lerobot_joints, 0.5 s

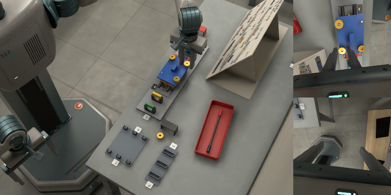R joints 97 50 -81 133 -77 97 -96, 436 -221 1024, 0 0 -100, 0 -100 0, 128. L joints 88 75 -84 114 91 -93 144, 496 459 951, 0 0 -100, -97 -25 0, 33. Torso joints 679. Base. Camera 1054 -259 2198, -39 34 -86, 72 69 -5
{"right_j1.pos": 96.9, "right_j2.pos": 50.4, "right_j3.pos": -81.2, "right_j4.pos": 133.0, "right_j5.pos": -77.1, "right_j6.pos": 97.3, "right_j7.pos": -96.2, "right_grip.pos": 100, "left_j1.pos": 87.5, "left_j2.pos": 75.1, "left_j3.pos": -84.1, "left_j4.pos": 114.3, "left_j5.pos": 90.9, "left_j6.pos": -93.4, "left_j7.pos": 143.6, "left_grip.pos": 26, "t1.pos": 678.8, "forward.pos": 0.0, "left.pos": 0.0, "turn_left.pos": 0.0}

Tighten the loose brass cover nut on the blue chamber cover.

{"right_j1.pos": 96.8, "right_j2.pos": 50.4, "right_j3.pos": -80.9, "right_j4.pos": 133.0, "right_j5.pos": -77.0, "right_j6.pos": 97.5, "right_j7.pos": -96.1, "right_grip.pos": 100, "left_j1.pos": 88.3, "left_j2.pos": 75.2, "left_j3.pos": -84.8, "left_j4.pos": 114.7, "left_j5.pos": 90.7, "left_j6.pos": -93.2, "left_j7.pos": 107.8, "left_grip.pos": 10, "t1.pos": 677.9, "forward.pos": -0.1, "left.pos": 0.1, "turn_left.pos": 0.0}
